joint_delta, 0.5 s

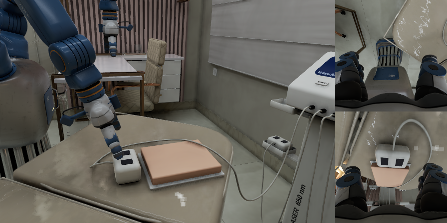R joints 51 33 3 103 5 16 -148, 402 -509 797, 34 1 -94, -2 100 1, 115, tips 0 -72 116, 15 70 117, -15 70 117. L joints -44 41 -18 94 -6 56 123, 445 -49 968, 0 0 -100, 0 -100 0, 115, tips 0 72 116, 15 -71 117, -15 -71 117. Torso joints 126. Camera 367 -1048 1061, 29 89 -34, 95 -30 3

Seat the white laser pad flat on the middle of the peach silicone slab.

R506522509489501488498500 L500501500499500500500500
